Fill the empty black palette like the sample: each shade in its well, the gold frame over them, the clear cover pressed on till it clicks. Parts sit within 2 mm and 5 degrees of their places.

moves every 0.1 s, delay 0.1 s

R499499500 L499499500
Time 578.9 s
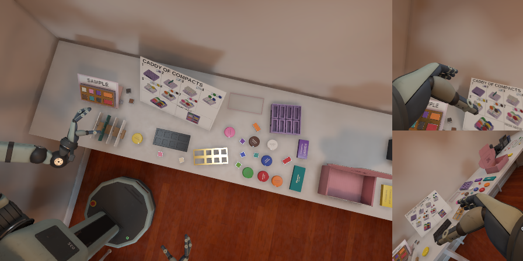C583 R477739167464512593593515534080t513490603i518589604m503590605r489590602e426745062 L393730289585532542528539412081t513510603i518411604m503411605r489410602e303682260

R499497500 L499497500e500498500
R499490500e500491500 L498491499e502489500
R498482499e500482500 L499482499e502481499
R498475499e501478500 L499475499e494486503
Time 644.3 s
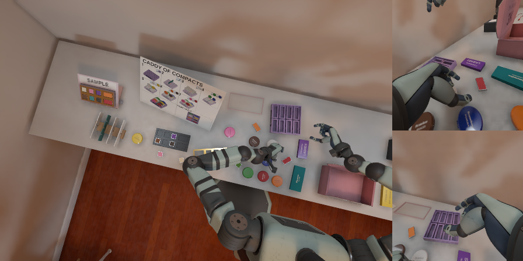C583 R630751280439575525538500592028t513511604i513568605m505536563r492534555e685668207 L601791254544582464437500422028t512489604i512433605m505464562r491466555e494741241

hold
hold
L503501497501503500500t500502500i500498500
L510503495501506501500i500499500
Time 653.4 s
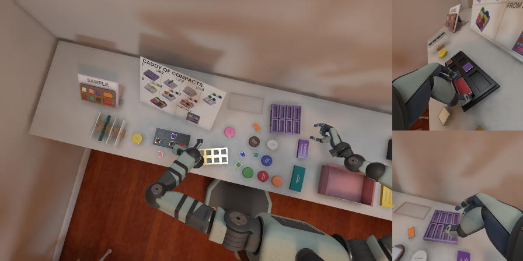C583 R629750280439575525538500592028t513511604i513568605m505536563r492534555e686668207 L477802267505597525598500479028t513489605i513433605m505462552r491464547e462715217

L501500498t501478495i502521495m500500501
L502502497500501500500t502475494i502524494
L502503497t502472493i502527493
L501502500500501500500t502470492i503529492
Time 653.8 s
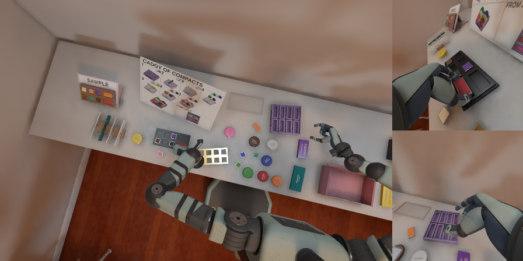C583 R629750280439575525538500592028t513511604i513568605m505536563r492534555e686668207 L477803267506597525598500478028t513488604i512434605m505462553r491464547e462715217

L501502501t501484498i502515498
Lt500501500i502500500
Li501499500
Lt500501500
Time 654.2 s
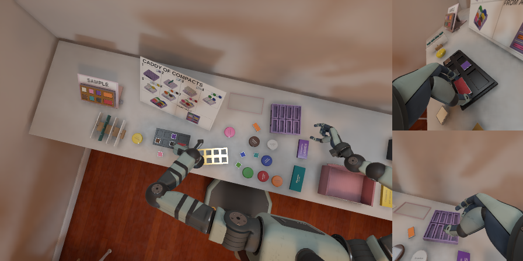C583 R629750280439575525538500592028t513511604i513568605m505536563r492534555e686668207 L477804267506597525597500477029t513489605i512433605m505462553r491464547e462715217

Lt500501500i501500500
Lt500501500i501500500
Lt500504500i500496500
Li500496500
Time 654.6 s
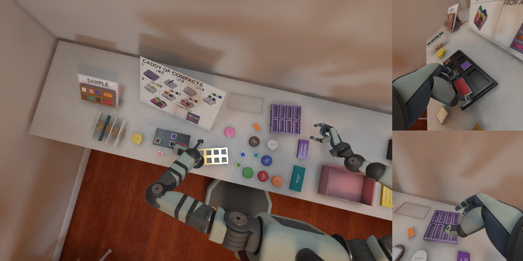C583 R629750280439575525538500592028t513511604i513568605m505536563r492534555e686668207 L477804267506597525597500477032t513491605i513431605m505462553r491464547e462715217

Li500497500m500500501r500500501
Lt500501500i500499500m500501504r500501504
Li500501500m500500505r500502505
Lt500499500m500500505r500502506
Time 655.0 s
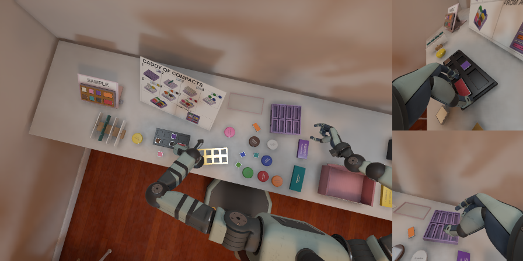C583 R630750280439575525538500592028t513511604i513568605m505536563r492534555e686668207 L477804267506597525597500477036t513494605i513428605m505463555r491465549e462716217

Lm500500505
Lm500501504r500500503
Lm500501503r500500502
L500495499
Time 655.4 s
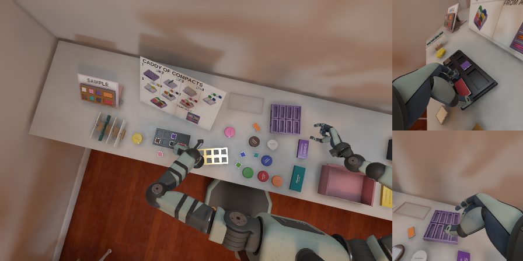C583 R629750280439575525538500592028t513511604i513568605m505536563r492534555e686668207 L477804267506597525597500477035t513493605i513428605m505463561r491466554e462716217

L500489499
L497482496503499500500t500498500i500502500
L489476492506498499500t500493500i500507500
L481477488509498498500t500499500i500501500
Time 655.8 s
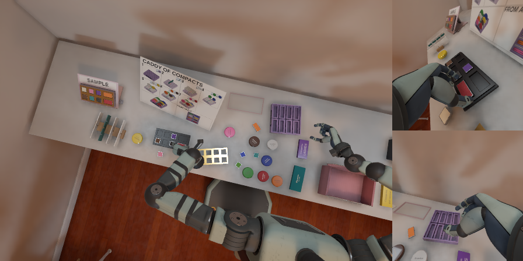C583 R630751280439575525538500592028t513511604i513568605m505536563r492534555e686668207 L476799266506596528598500478033t513492605i513429605m505464562r491466555e460709214

L477486486510497497500t500498500i500503500
L475492485511496497500t500497500i500504500
L469496483511495498500t500501500i500501500e499466487
L461499481509494499500t500498500i500502500e501473493
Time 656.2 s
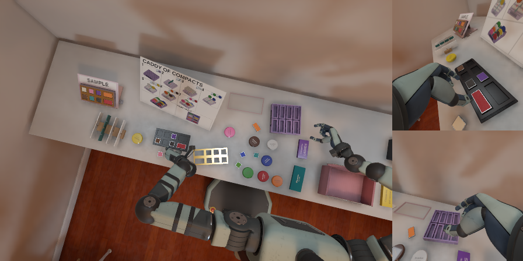C583 R629750280439575525538500592028t513511604i513568605m505536563r492534555e686668207 L467793262507591540598500482028t513489605i513433605m505464562r491466555e458697207

L462507483507495499500t500494499i500506499e501491498
L472516487504497499500t499500500i500501500e500507502
L484518492502498500500t500499500
L495514497
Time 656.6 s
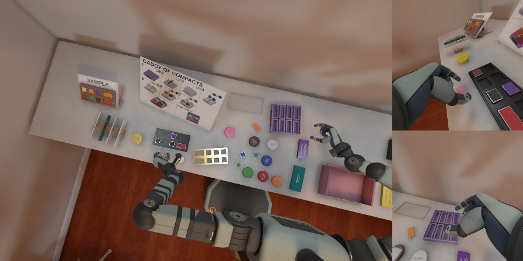C583 R630750280439575525538500592028t513511604i513568605m505536563r492534555e686668207 L452797256506587549599500489022t513486604i513438605m505464562r491466555e458691206

L501508499t500499500
L502503499
L501501499
hold
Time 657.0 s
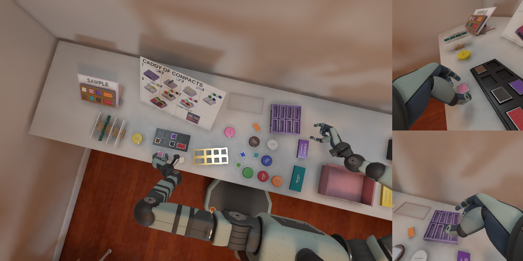C583 R630750280439575525538500592028t513511604i513568605m505536563r492534555e686668207 L451801255505587550599500490024t513486604i513435605m505464562r491466555e458696206

hold
L500499499
hold
hold
L497506499500501500500i500501500
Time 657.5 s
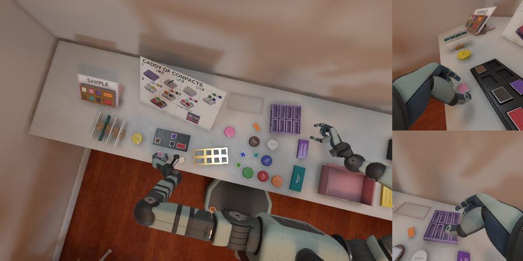C583 R629750280439575525538500592028t513511604i513568605m505536563r492534555e686668207 L451801255505587550599500490024t513486604i513435605m505464562r491466555e458696206

L493512500500502500500t500497500i500503500
L494514499500502500500t501488498i501512498m500500499r500500499
L497511499t500497500i500502500m500500501r500500501
L500507499t500497500i500503500r500500501
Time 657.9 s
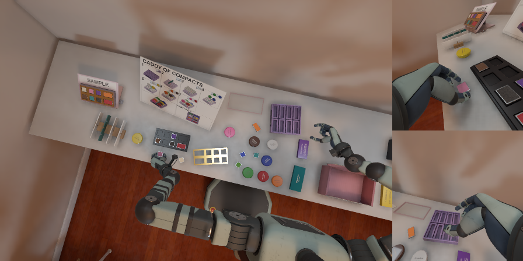C583 R629750280439575525538500592028t513511604i513568605m505536563r492534555e686668207 L449806255506587549599500488015t513480604i513442605m505464562r491466555e458699207

L501503499t499503501m500500501r500500501
Lt500492498i501509498m500500499r500500499
Lt501481495i502520494m500500497r500500497
Lt502473490i504526490
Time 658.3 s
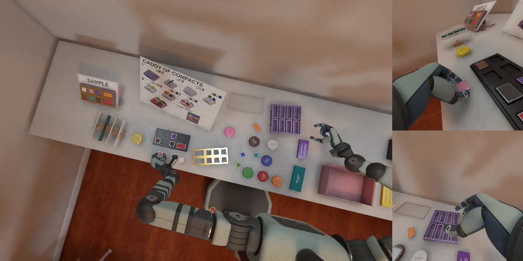C583 R630750280439575525538500592028t513511604i513568605m505536563r492534555e686668207 L449807255506587550599500488013t514479604i513444605m505464562r491466555e458701207

Li504523491m500500497
Lt502473490i504523491m500500497r500500498
Lr500500498
L500500499i503524490m500500497r500500498
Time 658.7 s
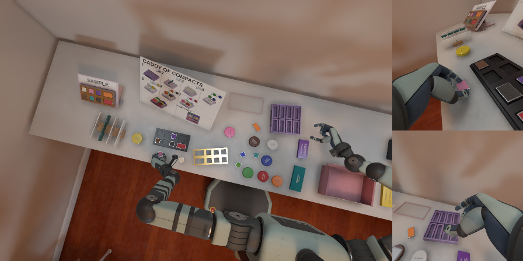C583 R630750280439575525538500592028t513511604i513568605m505536563r492534555e686668207 L449807255506587550599500488010t514477604i517445605m506464558r491466552e458701207

Lr500500498
hold
Lt503474490m500500498r500500498
L500499499
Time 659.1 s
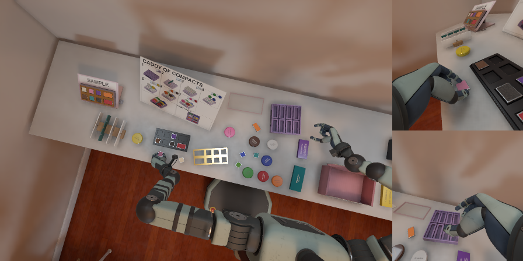C583 R630750280439575525538500592028t513511604i513568605m505536563r492534555e686668207 L449807255506587550599500488011t513477604i514445605m506464556r491466550e458701207

L500494499m500500498r500499498
L501487500t502477492i503521492m500499498
L503477506500501500500t501485496i501513496r500499498
L506471516499502500500t501489497i501510497r500499499
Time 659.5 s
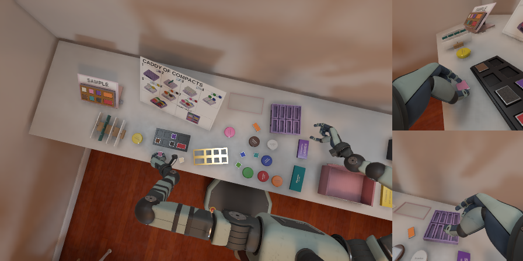C583 R629750280439575525538500592028t513511604i513568605m505536563r492534555e686668207 L449803256506587549599500487011t514478604i513445605m506463553r491465548e458697206

L511474530496503501500r500499499
L513482540493504502500r500499499
L513489542489504502500
L511496539486504503500
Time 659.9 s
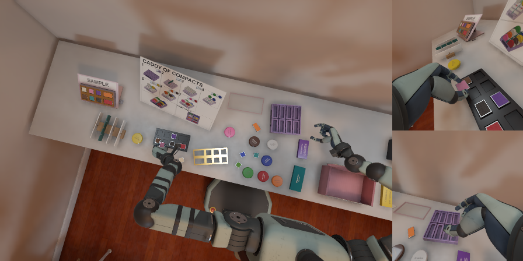C583 R630750280439575525538500592028t513511604i513568605m505536563r492534555e686668207 L454795272507591540598500482012t514478604i513444605m506463553r491464547e458697207

L509506530487503503500
L507514520489502502500
L504515509
L502511502498500501500
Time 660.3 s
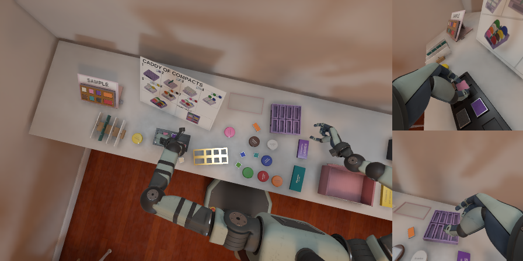C583 R629750280439575525538500592028t513511604i513568605m505536563r492534555e686668207 L456799281506596526598500479012t514478604i513444605m506463553r491464546e460707213

L501506498
L500503498
hold
hold
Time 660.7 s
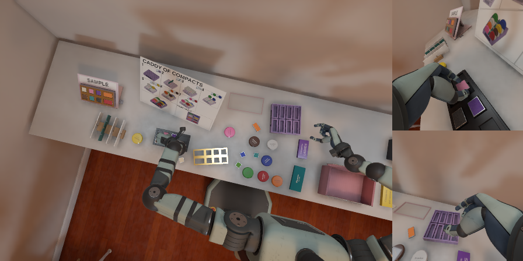C583 R629750280439575525538500592028t513511604i513568605m505536563r492534555e686668207 L456802281505597525598500479012t514478604i513444605m506463553r491464546e461710215

hold
hold
hold
L502501499500502500500t500489497
L503502500500503500500
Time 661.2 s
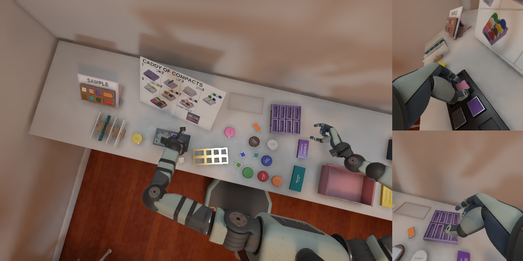C583 R629750280439575525538500592028t513511604i513568605m505536563r492534555e686668207 L456802281505597525598500479012t514478604i513444605m506463553r491464546e461711215

L503504500
L502504500500501500500
L501503500
L501501501t500492498i502508498
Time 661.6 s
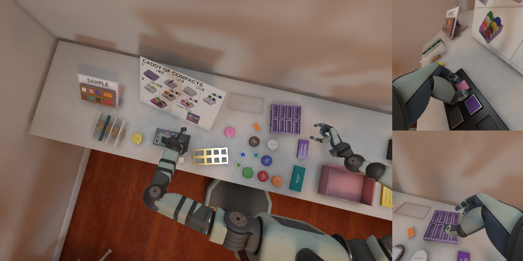C583 R629750280439575525538500592028t513511604i513568605m505536563r492534555e686668207 L457804282506597525597500476012t513478604i513444605m506463553r491464546e461712216

L501500500t500497499i501503499
Lt500501500i499500500
Li499500500
Lt500501500i500499500
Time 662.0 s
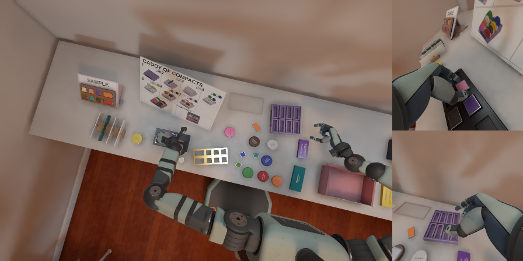C583 R629750280439575525538500592028t513511604i513568605m505536563r492534555e686668207 L457804282506597525597500476014t513479604i512443605m506463553r491464546e461712216

Lt500501500
Lt500502500i500499500
Li500499500
Lt500501500
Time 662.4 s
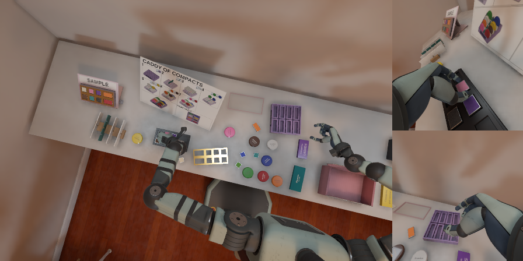C583 R629750280439575525538500592028t513511604i513568605m505536563r492534555e686668207 L457804282506597525597500476016t513480604i513442605m506463553r491464546e461712216

L500499499i500499500m500501504r500501504
Lt500501500i500499500m500501506
Li500499500m500502506r500501504
Li500499500m500500505r500501505
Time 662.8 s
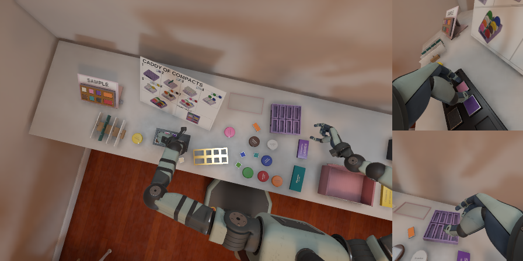C583 R629750280439575525538500592028t513511604i513568605m505536563r492534555e686668207 L457804282506597525597500476016t513481604i512441605m506464557r491465550e461712216

L501498499m500499504
L501491499r500501504
L504483499501501500500t500503500i500497500m500500502
L516478497503503499500
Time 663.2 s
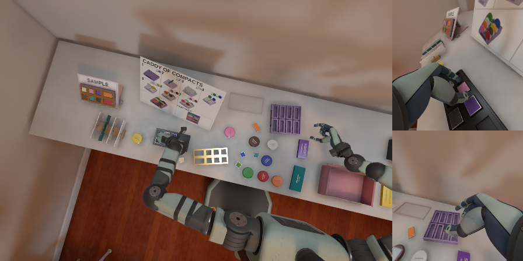C583 R629750280439575525538500592028t513511604i513568605m505536563r492534555e686668207 L457802282506597525597500476018t513482604i513440605m506463562r492466555e461711216

L532477496506506498500
L544481495508508497500t500505500i500496500
L552487494510509496500t500502500i500498500
L555492495510510495500t500505500i500495500
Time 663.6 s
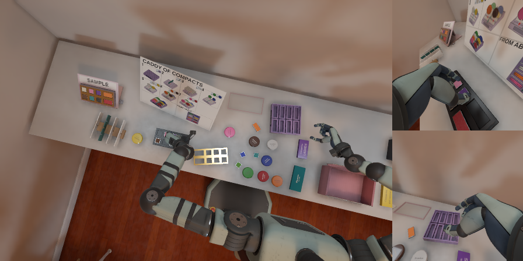C583 R630750280439575525538500592028t513511604i513568605m505536563r492534555e686668207 L472794281512593533594499467024t513486604i512436605m506464562r492466555e460706213

L555494495509510496500t500502500i500498500
L555494497509510496500t500505500i500495500
L555495498508510496500t500501500i500499500e504517503
L555497499506510497500t500504500i500496500
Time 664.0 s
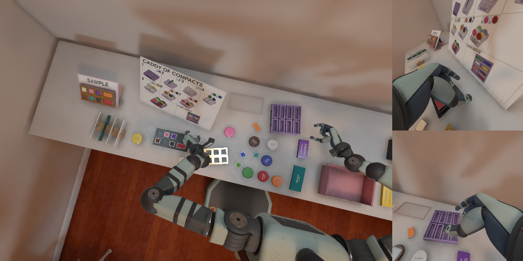C583 R629750280439575525538500592028t513511604i513568605m505536563r492534555e686668207 L496791281524587543588499453029t513490604i512431605m506464562r492466555e460708214

L555499500504510498500t500501500i500499500
L555497504503510499500t500505500i500496500
L555499504502510500500t500501500i500499500
L555500505501510500500t500504500i500497500e522529525
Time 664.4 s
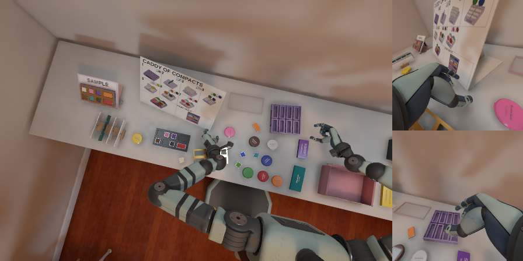C583 R629750280439575525538500592028t513511604i513568605m505536563r492534555e686668208 L520791282532584543580500440034t513493604i512429605m506464562r492466555e464720217

L555501506501510500500t500504500i500496500e526528526
L555502506500510501500
L555501507500510502500
L555502507499510501500
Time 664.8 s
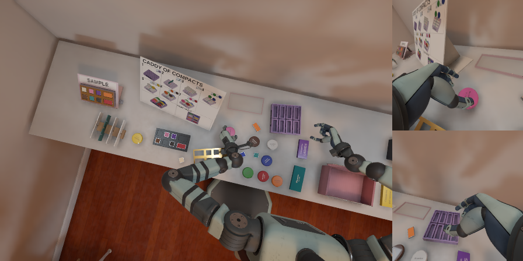C583 R630750280439575525538500592028t513511604i513568605m505536563r492534555e686668207 L544792285537585538571501429039t512496604i512425605m506464562r492466555e474732228

L555502507499511501500
L553504506499510501500
L550504506499509501500
L543510505499508501500
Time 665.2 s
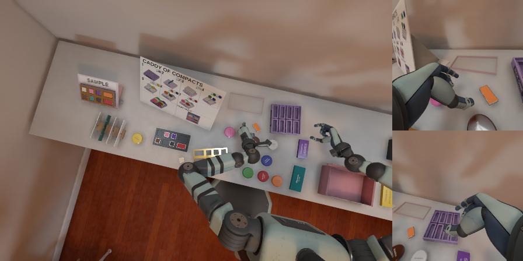C583 R630750280439575525538500592028t513511604i513568605m505536563r492534555e686668207 L571794288541586530558500418040t512497604i512424605m506464562r491466555e494746236

L534514504500507501500
L520515502500504500500
L506513500
L500508499
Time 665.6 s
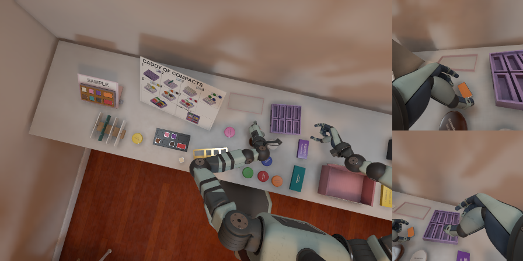C583 R630751280439575525538500592028t513511604i513568605m505536563r492534555e686668207 L580799290542587526553500415040t512497604i512424605m506464562r492466555e501748239

L499503499
L499501499
hold
hold
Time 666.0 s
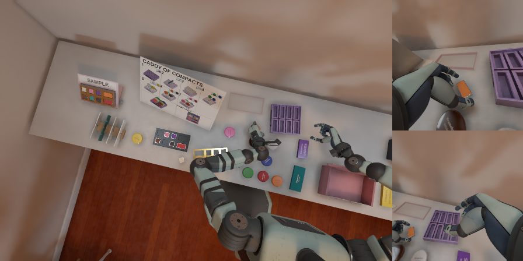C583 R630750280439575525538500592028t513511604i513568605m505536563r492534555e686668207 L580801290543586527553500415040t512497604i512424605m506464562r492466555e502748239

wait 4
L499500498
hold
hold
hold
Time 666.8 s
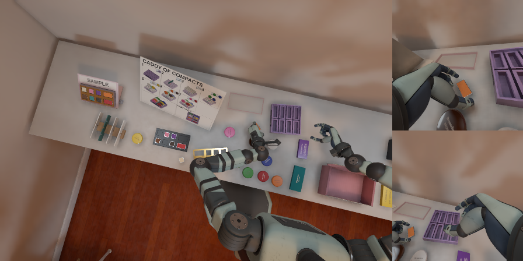C583 R630750280439575525538500592028t513511604i513568605m505536563r492534555e686668207 L580801289543586527553500415040t512497604i512424605m506464562r492466555e502748239

L498507503t500499500i500502500
L497515506500499500500t500498500
L497516505
L499512502t500497500i500502500
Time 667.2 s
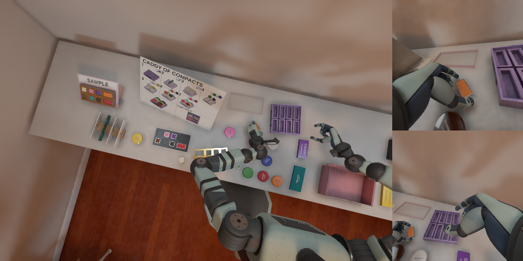C583 R630750280439575525538500592028t513511604i513568605m505536563r492534555e686668207 L579806291542587527553500416038t513495604i512426605m506464562r492466555e503748240

L500508500t500495500i500505500
L500503499t500495500i500506500
L499501499t500495500i500506500
Lt500495500i500505500
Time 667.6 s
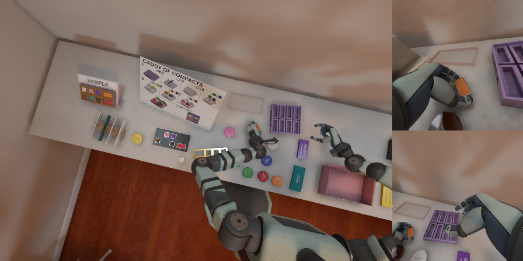C583 R630750280439575525538500592028t513511604i513568605m505536563r492534555e686668207 L579808292543586527553500415031t513492604i512432605m506464562r492466555e503748240

Lt499495500i500505500
Lt499498500i500501500
Lt500488500i501511499m500500499r500500499
Lt501477497i503522496m500500497r500500497
L499499499t501470493i503528492
L499494499m500500497
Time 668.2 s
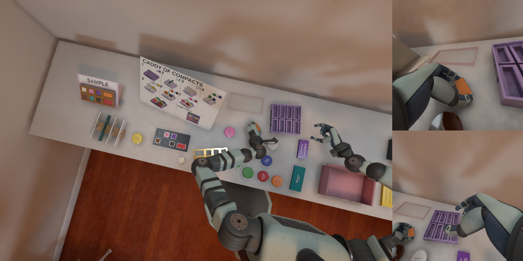C583 R630750280439575525538500592028t513511604i513568605m505536563r492534555e686668207 L579808292543586527553500415028t514490605i513435605m506464561r492466553e503748240

L497486499500499500500t501469492i503528491m500500497r500500498
L485480494500497500500r500500498
L470478489500494501500t501473494i504526494m500500497r500500498
L457484485500492501500t501482497i502517497r500500498
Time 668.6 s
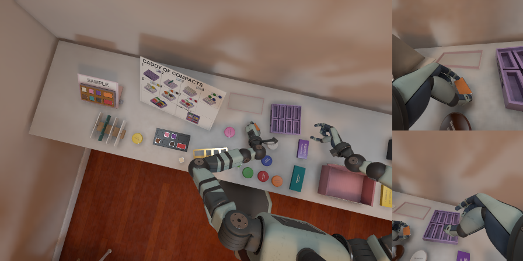C583 R630751280439575525538500592028t513511604i513568605m505536563r492534555e686668207 L575802290541587528556500417027t513489605i513435605m506464557r492466551e500748239

L451491484500491500500t501480496i502519496m500500497r500499498
L449496483500490500500t502477495i503523494r500499498
L448497483500490500500t501479496i502521495m500500498r500499498
L449498483499490500500t501486498i501514498m500499498
